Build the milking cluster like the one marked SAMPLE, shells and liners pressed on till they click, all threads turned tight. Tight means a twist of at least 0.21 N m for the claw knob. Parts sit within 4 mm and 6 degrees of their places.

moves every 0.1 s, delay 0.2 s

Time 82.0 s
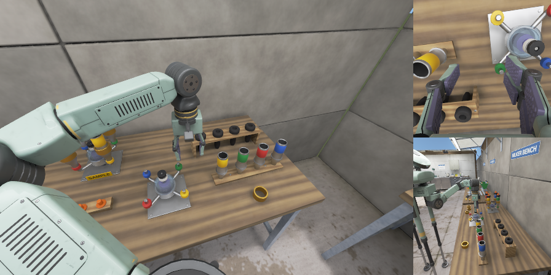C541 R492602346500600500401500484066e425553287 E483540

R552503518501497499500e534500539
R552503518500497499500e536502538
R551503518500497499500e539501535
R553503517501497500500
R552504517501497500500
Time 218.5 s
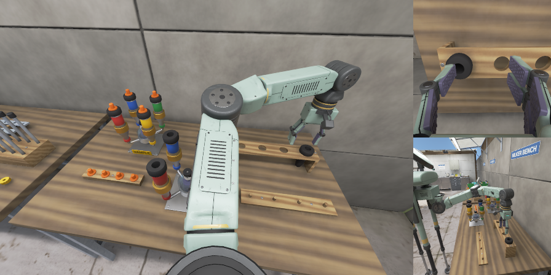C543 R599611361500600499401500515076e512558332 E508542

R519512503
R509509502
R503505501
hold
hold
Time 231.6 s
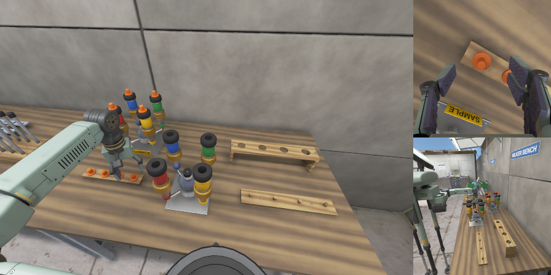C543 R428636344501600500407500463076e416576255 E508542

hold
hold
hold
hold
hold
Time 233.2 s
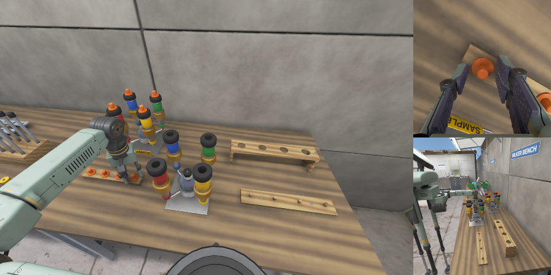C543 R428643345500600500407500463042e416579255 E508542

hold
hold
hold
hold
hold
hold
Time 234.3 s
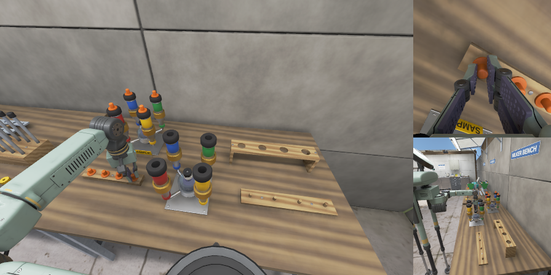C543 R428643345500600500407500463014e416579255 E508542

R500486500
R500474499
R500462499
R501451499
R504448499
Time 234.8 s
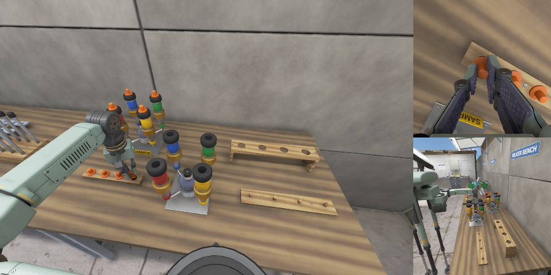C543 R428635344500600500407500463014e416576255 E508542

R507445498500501500500
R509445496500502500500
R513448494500503500500
R517449493499504500500
R522451490499505500500
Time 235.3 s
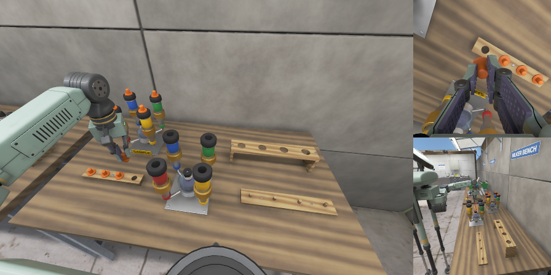C543 R431607343500600501406500465014e419563254 E508542

R527455488500505500500
R534460485500507500500
R539467483499508499500
R543475482499509499500e504491501
R547482480499510499500e501499505
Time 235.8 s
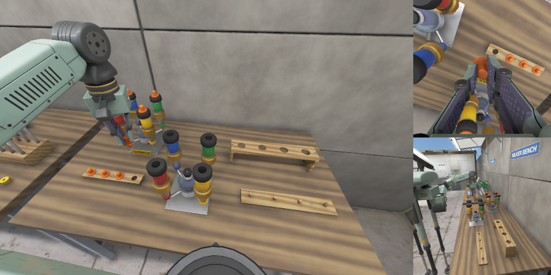C543 R446583337499600501403499475014e423551254 E508542

R550489479500510500500e500501506
R550495478499510499500e501498506
R552498478499511499500e501499510
R550499479499511499500e502500515
R550501479500510499500e503501519
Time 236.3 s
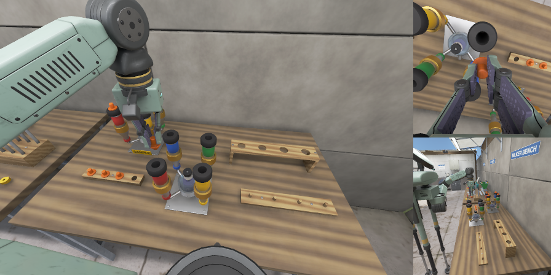C543 R471576325499600500400499493014e424548255 E508542

R550502479500510499500e504499521
R543504482499509499500e505498521
R535506485499507499500e504502522
R523508490499505499500
R514509495
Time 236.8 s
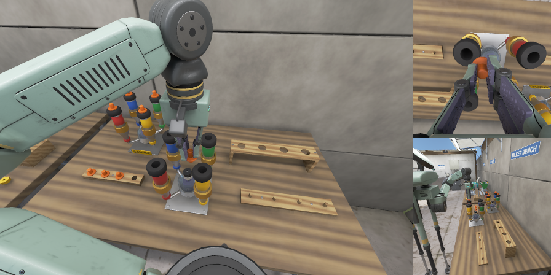C543 R495576315499600500401499510014e426546265 E508542

R506506498500501499500
hold
hold
R500504501
R500507502
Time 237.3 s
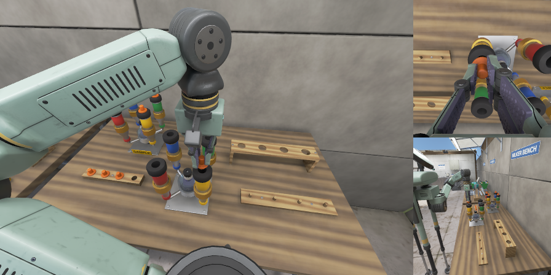C543 R501579312500600500401500514014e427547269 E508542

R500509502
R500509501
R500510500
R500510500
R500510500
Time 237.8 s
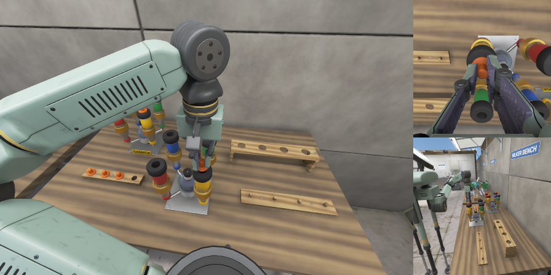C543 R501583313500600500401500514014e427549270 E508542

R500511500
R500512500e498503498
R500514500e498503497
R500514500
R500515500
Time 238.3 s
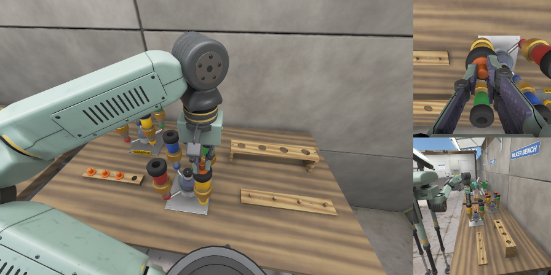C543 R501586313500600501401500514014e426551270 E508542

hold
R500514500
R500510500
R500506500
R500504500
R500502500
R500501500
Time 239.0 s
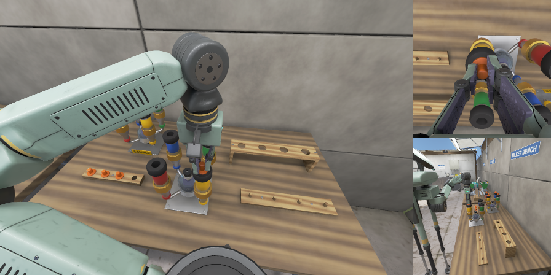C543 R501586313500600501401500514013e426551269 E508542

hold
hold
R500501500499500500528
hold
hold
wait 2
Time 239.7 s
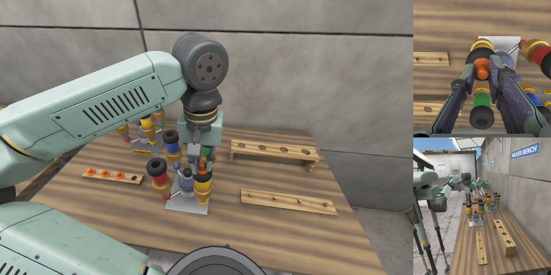C543 R501586313500600500401500514024e426551269 E508542

hold
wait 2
R499496500
R499489500
R494481502500499500500
R486474505500497500500e502492493
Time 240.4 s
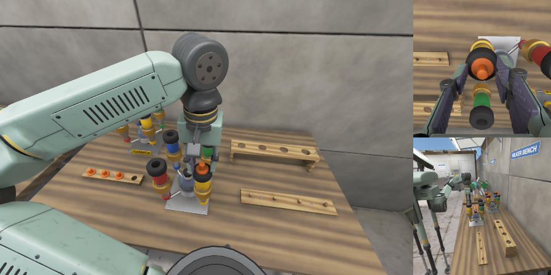C543 R501586313500600500401500514042e426551269 E508542

R475475510500494500500e499495488
R463484514500492500500e495502484
R454494518500489500500e494501476
R449503519500488501500e495499471
R448510519500488501500e495504477
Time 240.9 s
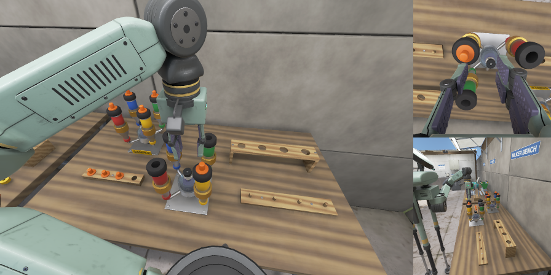C543 R490575317501600500400501506042e425549265 E508542

R448515519500488501500e493512484
R449518520501489501500e496506484
R449520520501489501500e499499483
R449522519501488501500e498502489
R449524519500488501500e495510496
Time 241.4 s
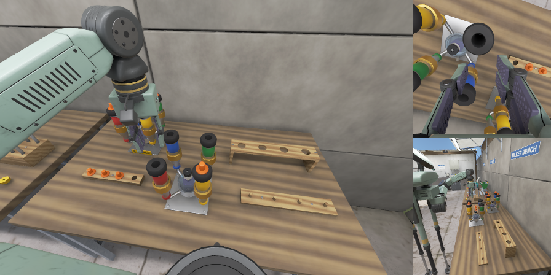C543 R464580327501600500401501485042e422552254 E508542

R452527519500489501500e495514501
R452530519501489501500e495516503
R455532517501490501500e495516504
R457536517501491501500
R461540516501491501500
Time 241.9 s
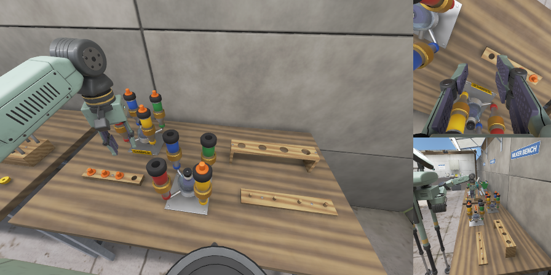C543 R438593337501600500406501465042e420556252 E508542

R464544515500492501500
R469548513500493501500
R475551510501494501500
R483547507501496501500
R490540505501498501500
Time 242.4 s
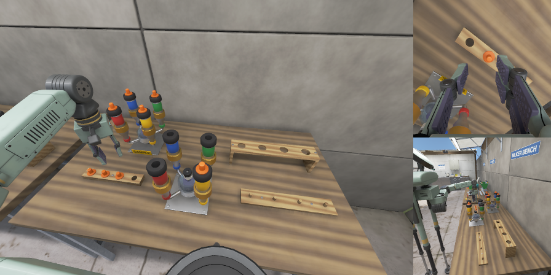C543 R417614345501600499413500451042e418567256 E508542

R496532503
R499523501
R500513500
R500506500
hold
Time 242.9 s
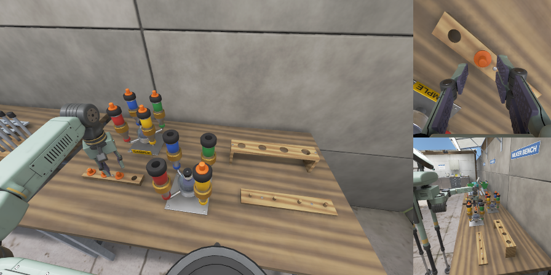C543 R412633347500600500415500447042e416577256 E508542

hold
R500505500
R499511500
R499516500
R500517500500499500500
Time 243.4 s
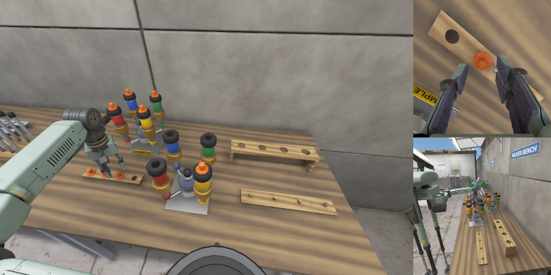C543 R412636347500600500415500447042e416578256 E508542

R500513500
R500508501
R500503500
hold
R500500500
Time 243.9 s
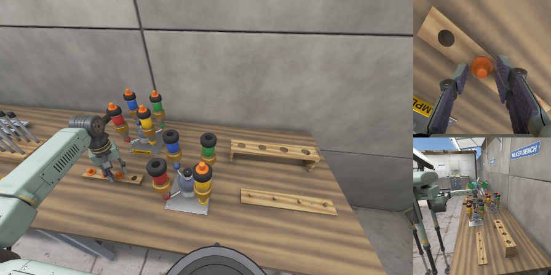C543 R412643347500600500415500447042e416582256 E508542

hold
R500500500500500500466
hold
hold
hold
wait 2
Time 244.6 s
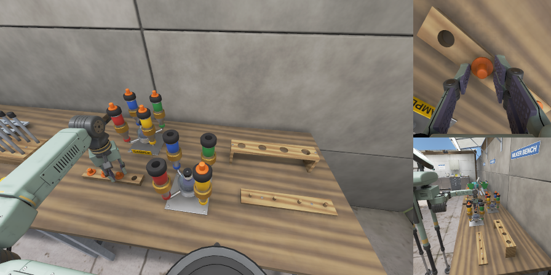C543 R412643347500600500415500447031e416582256 E508542

hold
hold
hold
hold
R500499500
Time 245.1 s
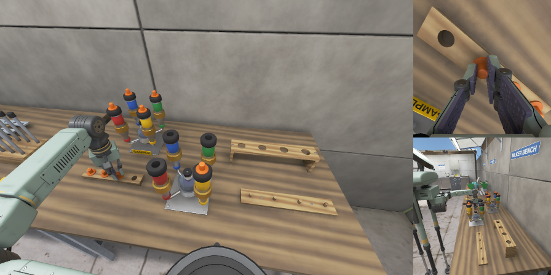C543 R412643347500600500415500447014e416582256 E508542

R500493500
R500484500
R500471500
R501460500
R503450500500501500500
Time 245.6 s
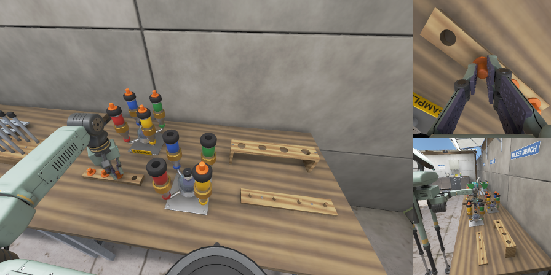C543 R412640347500600500415500447014e416580256 E508542

R506447500
R509446500499502499500
R512445500499503499500
R517448500500504500500
R522451500500505500500
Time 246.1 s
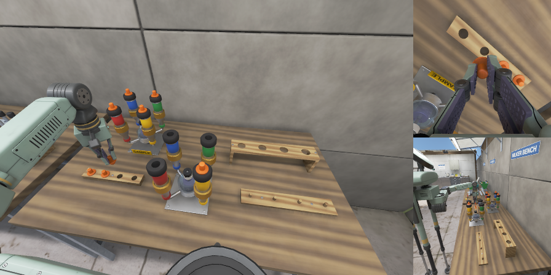C543 R414614347500600500415500448014e418567257 E508542

R529455500500506500500
R534458499500507500500
R540463499499509500500
R544469499499510499500
R550476500500511499500
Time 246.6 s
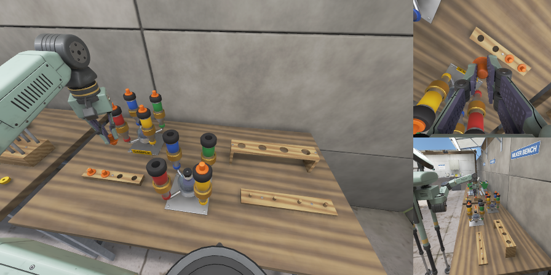C543 R427588346500600501410500457014e422554260 E508542

R552483499500511500500
R553489499499511500500e505497517
R555493499499512499500e506498519
R556496499500512499500
R556498499500512499500
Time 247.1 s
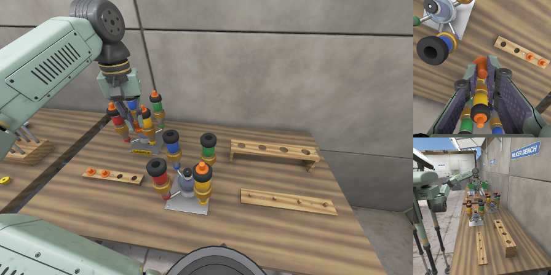C543 R453577346499600500403499475014e426548266 E508542

R555499499500512499500
R556500499500512499500e513492524
R554501499500512500500e514497528
R552502499500511500500e515500531
R546505500500510499500e514501527
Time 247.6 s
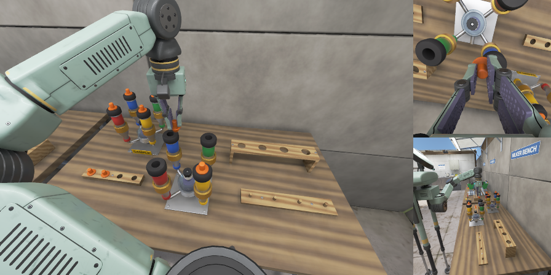C543 R483575345500600500400500497014e431545277 E508542

R535506500500508499500
R522507499500505499500
R512507499
R505504500
hold
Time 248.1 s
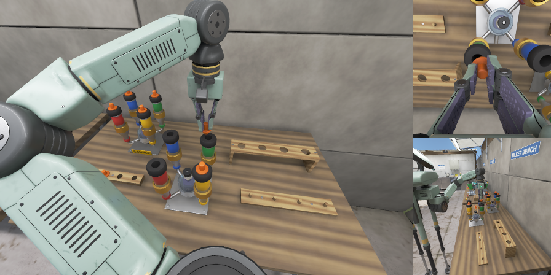C543 R504578345500600500401500513013e438545290 E508542

hold
hold
R500504500
R500508500500501500500
R500509500
R500509500500500500500
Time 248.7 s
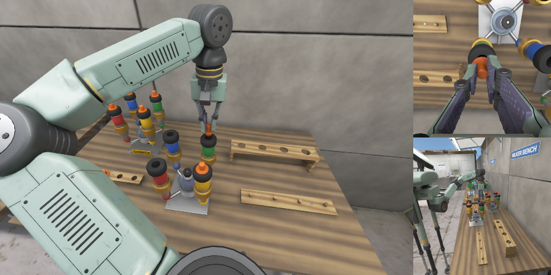C543 R505579345500600500401500513013e438546291 E508542

R500509500
R500510500
R500510500
R500510500
R500511501
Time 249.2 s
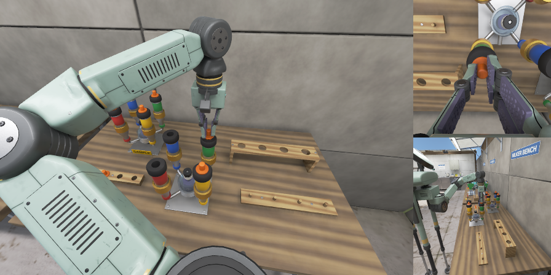C543 R505584344500600500401500514013e437548291 E508542

R499512501
R499513501
R500515501
hold
R499514501
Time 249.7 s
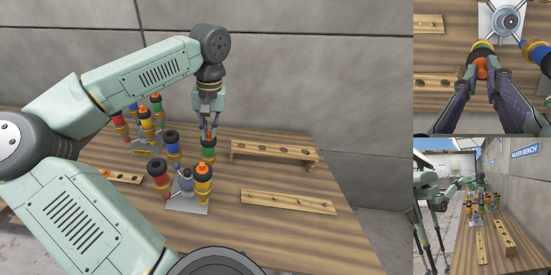C543 R505586345500600501401500514014e436549292 E508542

R499510501
R499506501
R500504501
R500502501
R500501501e501495498
Re500496498
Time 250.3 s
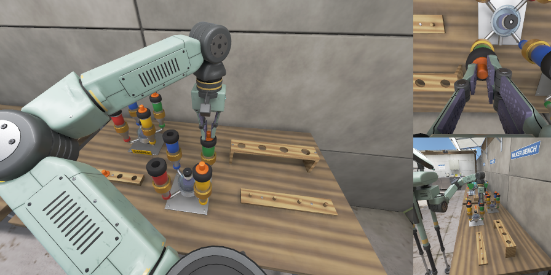C543 R505586345500600500401500514013e436549291 E508542

hold
hold
R499501501500500500528
hold
hold
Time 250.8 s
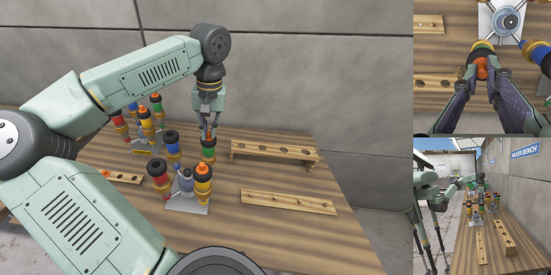C543 R505586345500600500401500514013e437548291 E508542

hold
hold
hold
R500499500
R500493499
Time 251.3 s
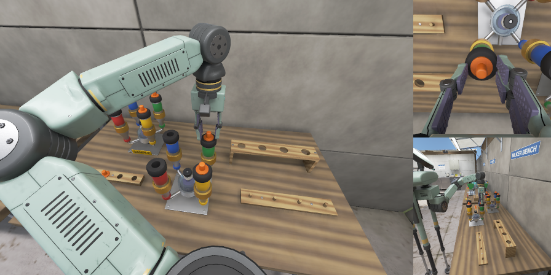C543 R505586345500600500401500514042e436548290 E508542

R497485500500499500500
R489477500500497500500
R479474501500495500500
R465479501500492500500
R453487502500490500500
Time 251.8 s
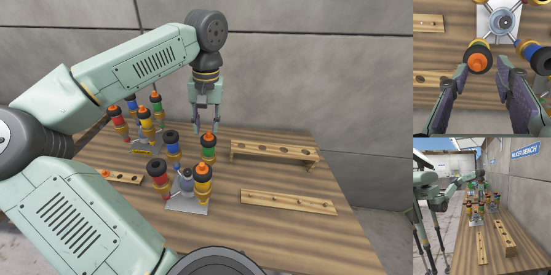C543 R502579345500600500401500511042e437546289 E508542

R447497502500488500500e485504474
R444504502500487501500e485506473
R443509502500487501500e485510475
R443513503500487500500e486512477
R445515503500487500500
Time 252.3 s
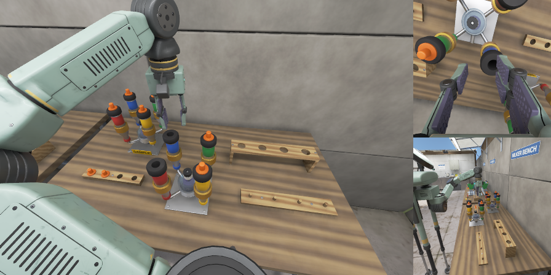C543 R476575346500600500400500491042e430547277 E508542

R444517502500487501500
R445518502500488501500
R446521502500488501500e494504482
R447522502500488501500e497497482
R448522502500488501500e497501487
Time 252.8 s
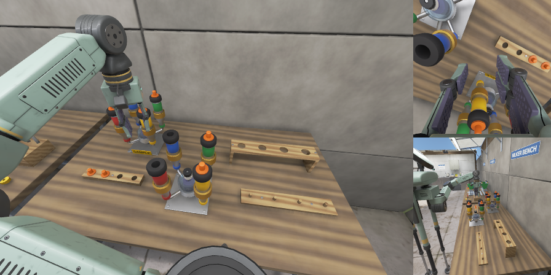C543 R447584347501600500405501468042e423555267 E508542

R448525502500488501500e495510492
R450529503500488500500e494515495
R453532502501489500500
R454535502501489501500
R458539502500490501500
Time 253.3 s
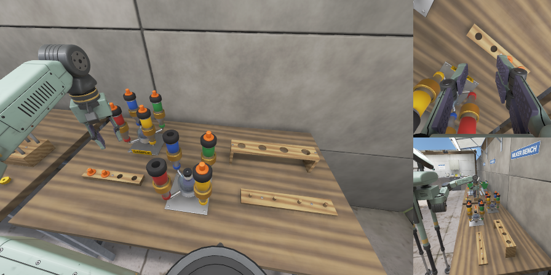C543 R420598348501600499414501448042e421558261 E508542

R464541503500492501500
R470545502500494501500
R475548502501494501500
R485544502501496501500
R492537501
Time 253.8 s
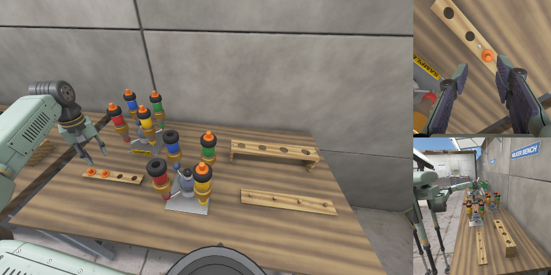C543 R401617349501600499423500436042e418569262 E508542

R497526501
R499517500500499500500
R500508500
hold
hold
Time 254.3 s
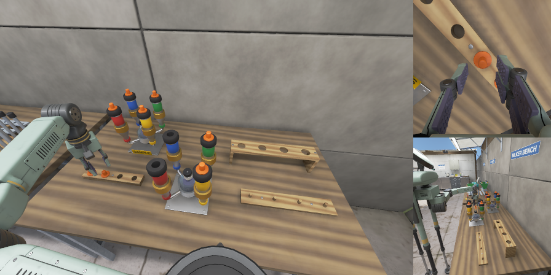C543 R396635349500600500426500433042e417577261 E508542

R500506500
R499512500
R499516500
R500516500
R500513500
R500509500
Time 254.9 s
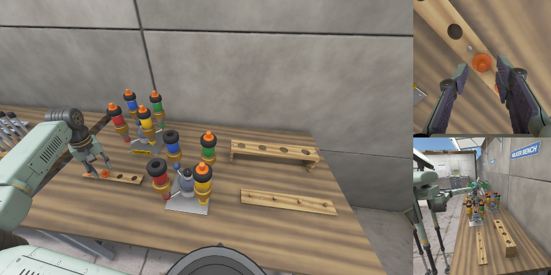C543 R396639349500600500426500433042e417580261 E508542

R500504500
hold
hold
R500500500500500500466
hold
hold
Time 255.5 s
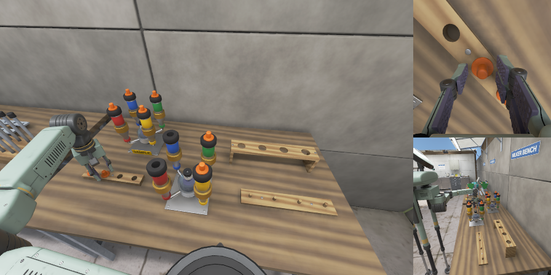C543 R396643349500600500426500433042e417582261 E508542

hold
hold
hold
hold
hold
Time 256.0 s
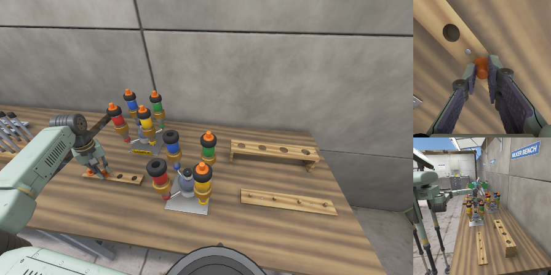C543 R396643349500600500426500433015e417582261 E508542

hold
hold
R500498500
R500492500
R500484500
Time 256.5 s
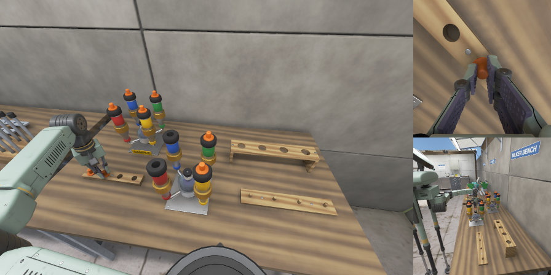C543 R396643349500600500426500433013e417582261 E508542

R502470499500501500500
R505458498500502500500
R511451495500504500500
R518450492500506500500
R527452489500508500500
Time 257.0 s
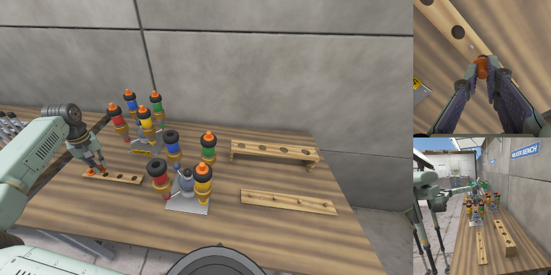C543 R397631349500600500425500434013e417576261 E508542

R532455486500510500500
R535461484499512499500
R538462483499513499500
R541465483500513499500
R542467482500513499500
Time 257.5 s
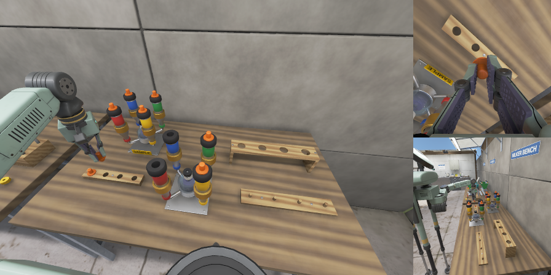C543 R411607343499600501415500447013e418563254 E508542

R544469481499514499500
R545470481499515499500
R545473481499515499500
R546473480500515499500
R546475480500515499500
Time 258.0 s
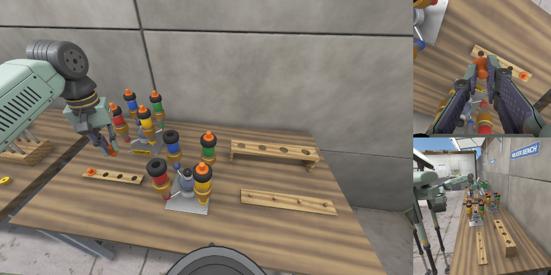C543 R433590333499600501405500469013e420555247 E508542

R547477481499515499500e506486499
R546481481499515499500
R544486481499514499500
R535496485500511499500
R526505490500508499500
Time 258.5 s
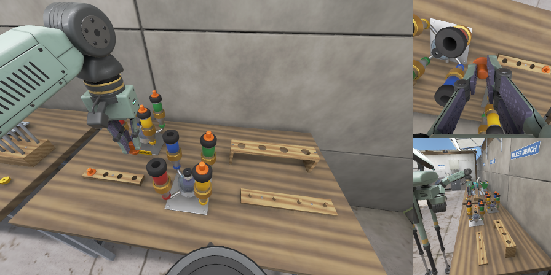C543 R457577322499600501400499496013e423549245 E508542

R515510495499505499500e499502501
R507510498
R502506499500501499500
hold
hold
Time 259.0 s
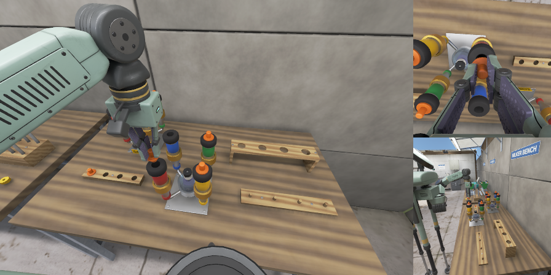C543 R469578317500600500400500509013e423549246 E508542

hold
R500504500
R500507500500500501500
R500509501
R500509501
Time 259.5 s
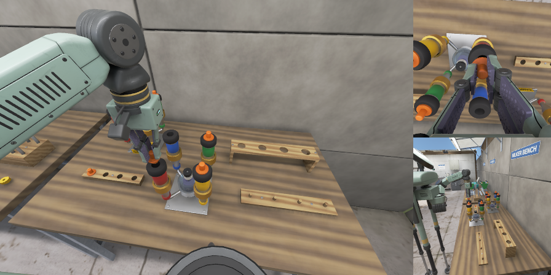C543 R469580317500600500400500510013e423550246 E508542

R500510500
R499510500
R500510500
R500510500
R500512500
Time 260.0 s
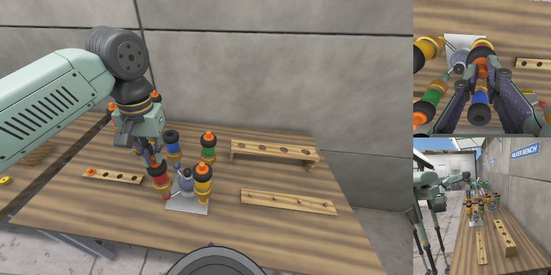C543 R469585318500600501400500509013e422552246 E508542

R500513500
R500513500
R500514500e499503497
hold
hold
